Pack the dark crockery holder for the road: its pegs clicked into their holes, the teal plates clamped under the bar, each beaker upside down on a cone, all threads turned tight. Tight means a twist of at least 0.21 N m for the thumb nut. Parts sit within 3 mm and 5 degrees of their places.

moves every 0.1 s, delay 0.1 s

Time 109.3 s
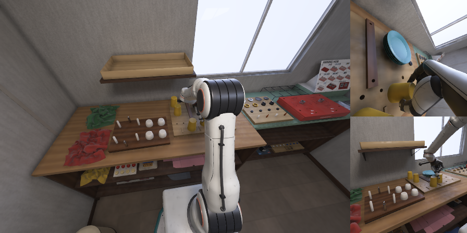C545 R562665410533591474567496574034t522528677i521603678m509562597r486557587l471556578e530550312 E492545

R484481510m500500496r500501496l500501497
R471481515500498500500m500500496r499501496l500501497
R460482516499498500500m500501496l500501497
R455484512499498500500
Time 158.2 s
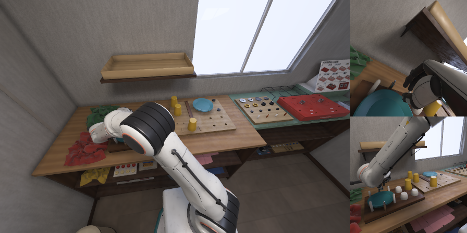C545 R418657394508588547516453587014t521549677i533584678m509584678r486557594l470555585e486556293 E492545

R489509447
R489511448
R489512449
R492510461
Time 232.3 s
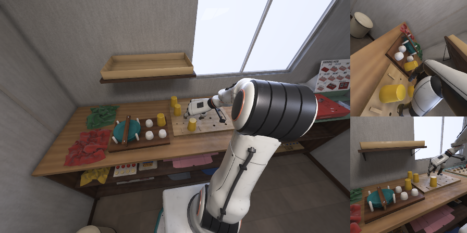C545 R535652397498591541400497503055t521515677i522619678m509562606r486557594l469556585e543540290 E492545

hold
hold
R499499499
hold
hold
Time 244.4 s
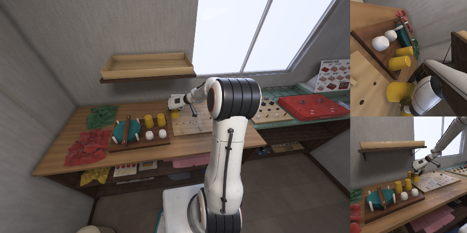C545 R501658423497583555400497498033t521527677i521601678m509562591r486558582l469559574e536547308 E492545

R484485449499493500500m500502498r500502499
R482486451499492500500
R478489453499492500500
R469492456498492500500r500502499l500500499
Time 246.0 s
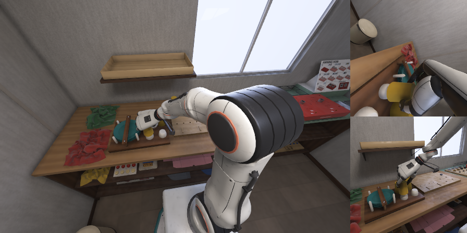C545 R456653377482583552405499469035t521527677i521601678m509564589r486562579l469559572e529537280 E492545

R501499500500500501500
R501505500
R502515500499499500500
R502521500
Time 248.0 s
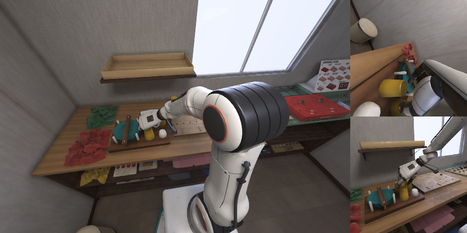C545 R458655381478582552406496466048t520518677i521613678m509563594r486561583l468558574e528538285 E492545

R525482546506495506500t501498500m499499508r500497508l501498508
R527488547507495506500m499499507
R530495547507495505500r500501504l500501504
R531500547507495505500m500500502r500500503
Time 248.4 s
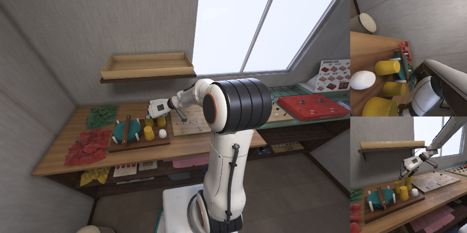C545 R468647401467575557410492458054t521514677i521618678m508562604r486558591l469556582e530541295 E492545

R531504546507496504500r500499502l501500502
R531505546507497503500
R531506546506497503500
R531507546505498502500
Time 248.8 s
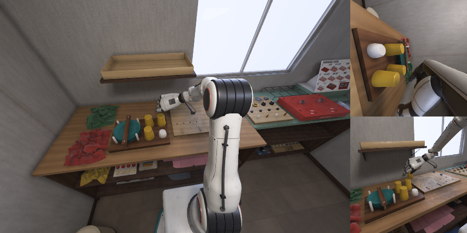C545 R481649421458568561413491451055t521514677i521618678m509562605r486557594l470556585e534549312 E492545

R530507547504500501500
R528506546503501500500
R525505547503502499500
R523503550503502498500
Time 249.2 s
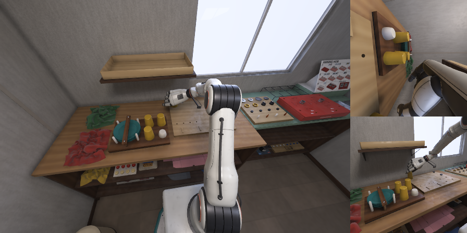C545 R494652442457564563414492449054t521514677i521618678m509562605r486557594l470556585e540562327 E492545

R517501548502502497500
R512500546502503497500
R507501535502503498500
R504501525
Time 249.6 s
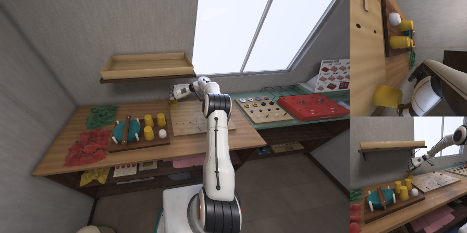C545 R501653462460565565413496451054t521514677i521618678m509562605r486557594l470556585e543579340 E492545

R501500512
hold
hold
hold
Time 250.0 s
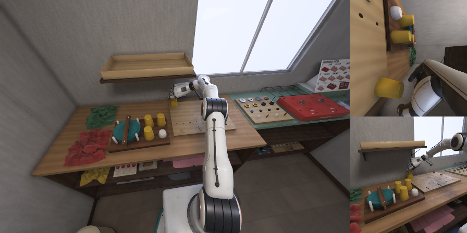C545 R502654467461564566413496452054t521514677i521618678m509562605r486557594l470556585e544587344 E492545

hold
hold
hold
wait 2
R499512499500501499500t500505500i500496500
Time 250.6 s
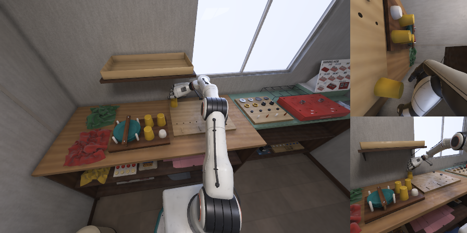C545 R502654467461564566412497452054t521514677i521618678m509562605r486557594l470556585e543586344 E492545

R499524499
R499529499i501496500
R500523499t500504500i501495500
R500514498t500504500i500495500
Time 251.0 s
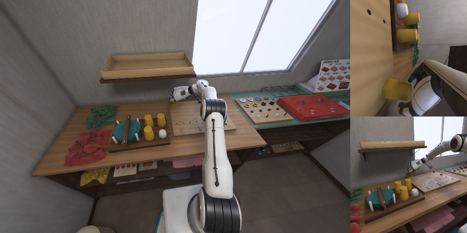C545 R501663467462565566412497453048t521519677i521614678m509562605r486557594l470556585e543589345 E492545

Rt500504500i500495500
Rt500504500i500494500
Rt500504500i500494500
Rt500504500i500494500
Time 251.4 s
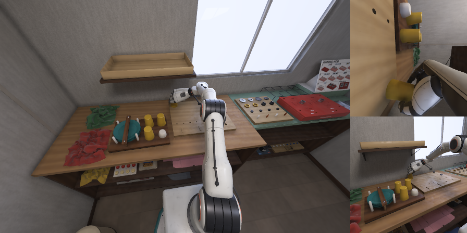C545 R501666467462565566412497453040t521524677i522607678m509562605r486557594l470556585e543590345 E492545

Rt500505500i500494500
Rt500505500i500494500
Rt500503499i500496499
Rt500507499i500492498m500500498r500500498l500500498
Rt501512498i501488497m500500495r500500496l501500496
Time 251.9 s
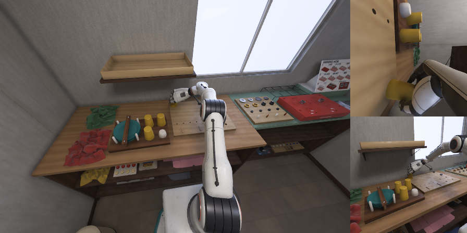C545 R501666467462565566412497453035t521526677i522603678m509562605r486557594l470556585e543590345 E492545

Rt501514498i501487498r500500496
Rm500500495r500500496l501501496
R500498499t501514498m500500496r500500496l501501496
R499493497m500500496r500500496
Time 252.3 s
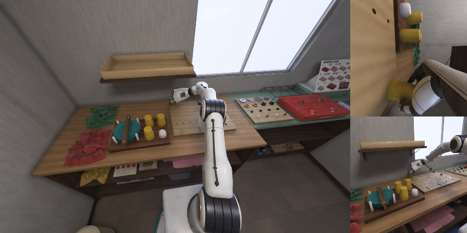C545 R501666467462565566412497453034t521527677i521602678m509562599r486557589l470556580e543590345 E492545

R498487492m500500496r500501496l500501497
R494484480501498499500m500500496r499501496l500501497
R491484467500497499500m500500496r499501496l500501497
R492484457500496500500m500500496r499501496l500501497
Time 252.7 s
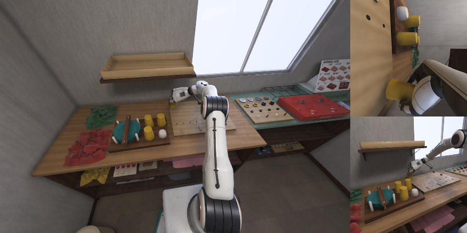C545 R499661462462564566413498451033t521527677i521602678m509562594r486557584l470558575e542583342 E492545

R496486451499495500500
R501489448499494500500m500502498r500502498l500501498
R503491448499493500500
R504493449499493500500
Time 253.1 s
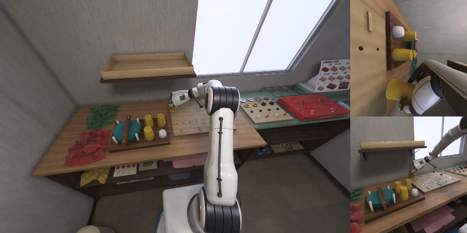C545 R498656441458564564416499446034t521527677i521602678m509563590r486559580l469559573e542566330 E492545

R503494449498493500500m500500499r499502499
R500495449498493500500
R497496448498493500500
R492497449499493500500
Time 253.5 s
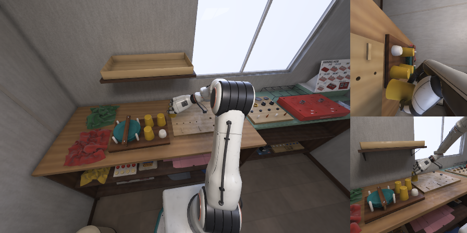C545 R497653418452564560421499438034t521527677i521602678m509564589r485561580l469559572e542554318 E492545

R488498450499493500500
R484499451498493500500
R480499453499492500500
R476499456499493500500
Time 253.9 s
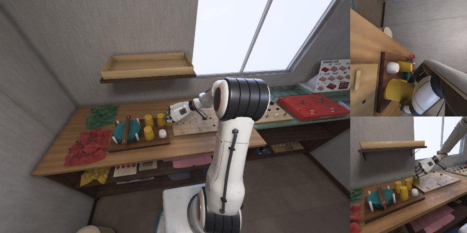C545 R491653397447565555427499431034t521527677i521602678m509564589r485561579l469559572e539546307 E492545

R474500458499494500500
R478501468499495501500
R484503479
R492502490499498501500
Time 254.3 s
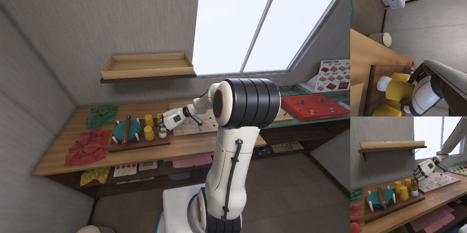C545 R481653382443564551432499426034t521527677i521602678m509564589r485561579l469559572e536542298 E492545

hold
R500499499499499500500
hold
hold
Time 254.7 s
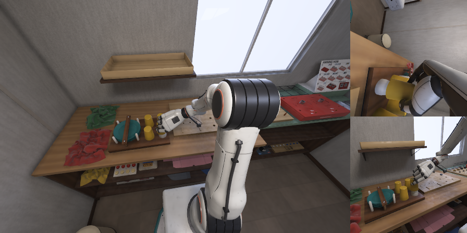C545 R479654380443565550433498426034t521527677i521602678m509564589r485561579l469559572e535542297 E492545

R503509500499499501500
R504519501
R503523501
R502521500
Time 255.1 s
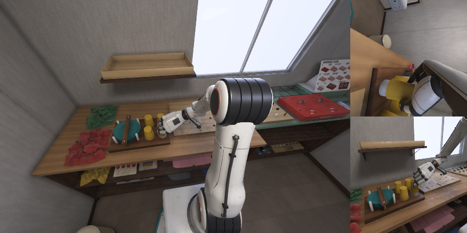C545 R480659381441565548434497425034t521527677i521602678m509564589r485561579l469559572e536543301 E492545

R501516499
R501511498
hold
R501501499
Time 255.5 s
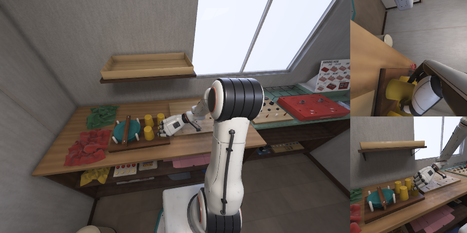C545 R480666380441565549434497425034t521527677i521602678m509564589r485561579l469559572e536546306 E492545

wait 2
Rt501510499i502490498
R500499499t500503500i500497500
R500498499t500499500i500501500
R501496499t500499500i500501500
R501486500t500498500i500502500
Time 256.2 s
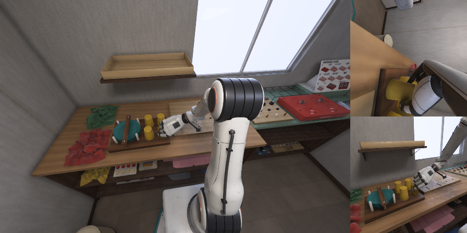C545 R480666380442565549434497425036t520527677i521603679m509564589r485561579l469559572e536546306 E492545

R502475500t500498500i500502500
R509471502500501500500t500495500i500507500m500499503r500499502l500499502
R519474505500503500500t500492500i500510500m500499508r501496504
R532480511499505501500t501495500m500497510r500498508l501497507
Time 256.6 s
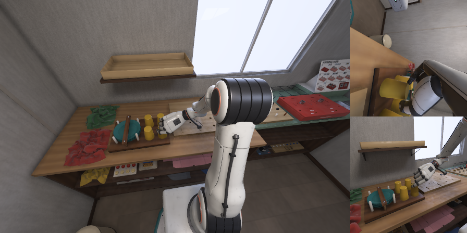C545 R482658381442565549433497425040t520524677i521607679m509563589r485560580l469559573e536543301 E492545

R542486516498506501500m500499510r500499506l501499504
R547494522498507501500m500500508r500500504l501498507
R548500525499508500500r500500503l501499506
R547505527499509499500m500501503r500500503
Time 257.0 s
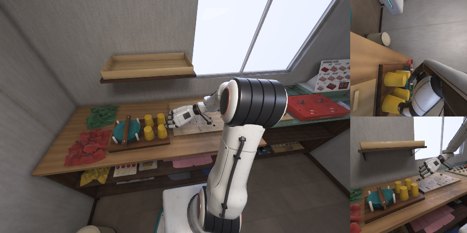C545 R499651388446566553427494432048t521519677i521615678m509561602r486558587l469557579e541543300 E492545

R546507529498509499500r500500503
R545509529498509499500m500500501r500500503
R545511529499509499500r500500503l500500501
R545511529499509499500
